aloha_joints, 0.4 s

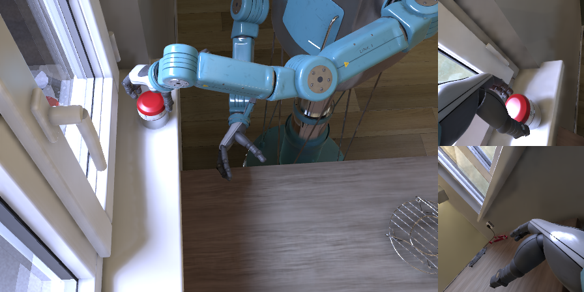R joints 29 -3 -73 45 -138 -26 -105, 432 177 966, 5 99 -9, 100 -5 0, 93, tips 15 -7 124, 21 101 125, 4 101 125. L joints 81 3 -43 44 67 -80 -33, 610 29 1245, 0 0 -100, -45 89 0, 74, tips 15 0 124, 21 -90 125, 4 -89 126. Torso joints 488. Camera 830 672 2154, -27 -43 -86, -85 53 0
[1.421, 0.051, -0.756, 0.770, 1.177, -1.404, -0.572, 0.77, 0.015, 0.000, 0.124, 0.021, -0.090, 0.125, 0.004, -0.089, 0.126, 0.504, -0.061, -1.265, 0.792, -2.403, -0.447, -1.834, 0.97, 0.015, -0.007, 0.124, 0.021, 0.101, 0.125, 0.004, 0.101, 0.125, 0.488]

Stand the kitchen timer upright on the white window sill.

[1.307, 0.245, -0.715, 1.264, 1.201, -1.564, -0.331, 0.87, 0.015, 0.002, 0.124, 0.021, -0.096, 0.125, 0.004, -0.096, 0.126, 0.504, -0.060, -1.265, 0.794, -2.403, -0.446, -1.834, 0.97, 0.015, -0.007, 0.124, 0.021, 0.101, 0.125, 0.004, 0.101, 0.125, 0.488]
